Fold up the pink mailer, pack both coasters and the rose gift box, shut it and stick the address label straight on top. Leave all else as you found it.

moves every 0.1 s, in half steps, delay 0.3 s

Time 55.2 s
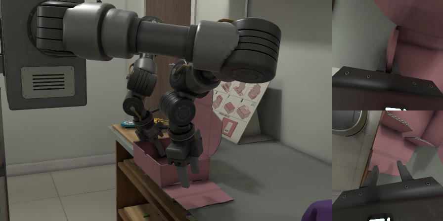C512 R520603494521593529539465585052e536517421 L501611579543588520540501408010e487508608

R505544442514454477500
R504548438517450476504
R506558428520440473500
R506568434520442473500
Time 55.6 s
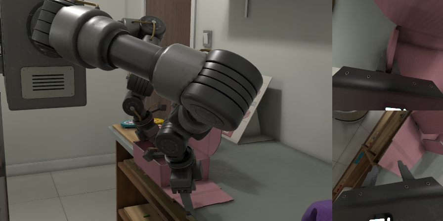C512 R520612483523588543507455589056e516525392 L501611579543588520540501409010e487508607

R507576467513462481500
R505572510505484491500
R498550548e529550544
R494506555e527524532
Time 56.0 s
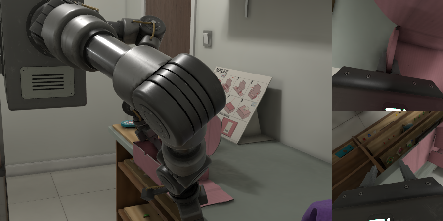C512 R521625470518578560467447579060e505526383 L500611579543588520541501409010e487508607

R494442536
R501392515
R509368518496500499500
R522376541492500497500
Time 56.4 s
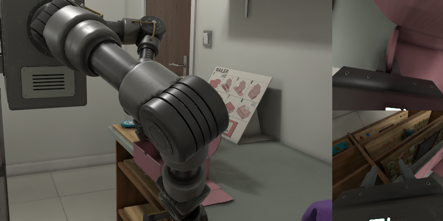C512 R520629477518578560466447578060e509531388 L501611579543588520540501409010e487508608

R547398578491500497500
R569422602491500495500e591482586
R574444606493500496500
R561454595494502492500
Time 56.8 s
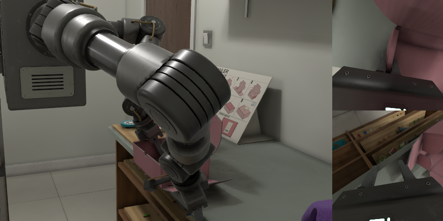C512 R522607482519579558465450579059e512521387 L500611579542588521542502409010e487508607

R532460585496506488500 L503502491498506495490
R504462580495508484500 L504502489496508494493
R480468576494508479500
R471470577494508479500e567486637
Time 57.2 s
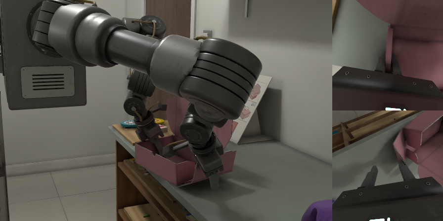C512 R535595501524581554463456582059e527519404 L500611580540589524543504410013e488507606

R468482574e558480638
R472492571
R474508563
R477520554500500500496
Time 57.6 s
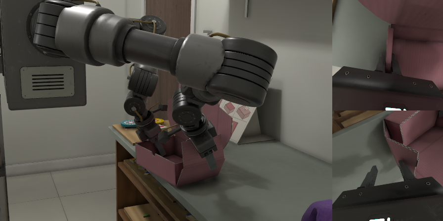C512 R531590513534579551462462585059e538517426 L501611579541589522542503409012e488508607

R482530547
R482538540496500499495
R485542531485500495500
R488542521476500490494
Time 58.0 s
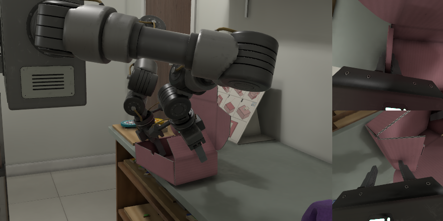C512 R526591524535579550462463585055e542518442 L501611579541589521542502409012e487508607

R496540511467500485500e495462676
R501540503462500483497e477450689
R504542499456500481500e459448700 L500500500
R503542497456502481496e440460687
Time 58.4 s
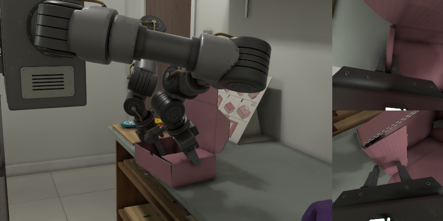C512 R523599529540582541461475588047e542517465 L501611579541589522541503409011e488508607

R506530489456502481500e432468661
R506516487463502483490e443472618
R509506486e465476566
R506502489492502497490e487484525
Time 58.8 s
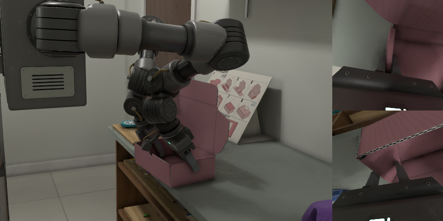C512 R524605529549585521459502591041e533508500 L500611579541589521542503409011e487508607

R506502487497502501490e499490502
R509500486498502499490
R509500486500502500490
R506502489505502504490
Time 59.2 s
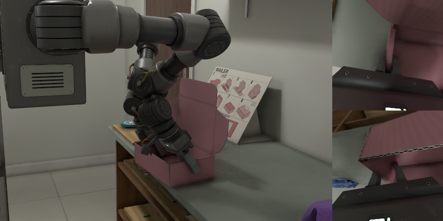C512 R525606527554584511460514590031e528505507 L500611579541589521542503409011e487508607

R504504493516502510490
R503504497520502511490
R503502497514502507490
R503502499506502502491
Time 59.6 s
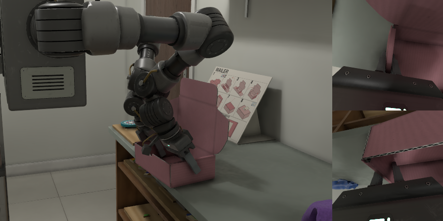C512 R525606526552584515459509591022e532504502 L501611579541589521542502409011e488508607

R503502499498502499493
R503502499496502499494
R504502499496502501497 L499500502499502497505
R509502511497506501497 L512500515501504498500e486512535
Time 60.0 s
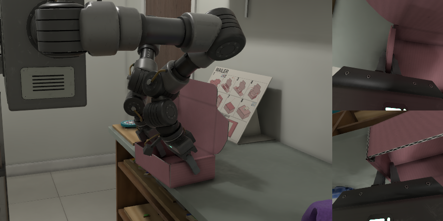C512 R525606526548584523459499591011e535505495 L501611579541588521541503409011e488508607

R514502526498510499500 L528500535501508496500e465526577
R517502542498512499500 L539502552501510498500e450530608
R517502548498510499500 L543502559499508497500e448518596
R519502549498510499500 L547502560499508497500
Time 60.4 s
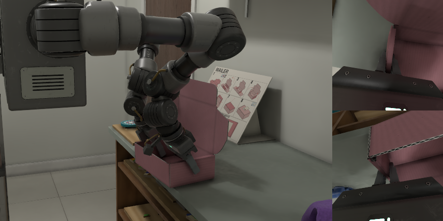C512 R526606527548585522459499591011e535504495 L502611580542588521540503409011e485510613

R519502544498510499500 L549502555501508496500
R519500543500512500500 L549502555501508496500
R519500544501512498500 L546500556501506496500
R516512533495508496500 L534500543501504496500
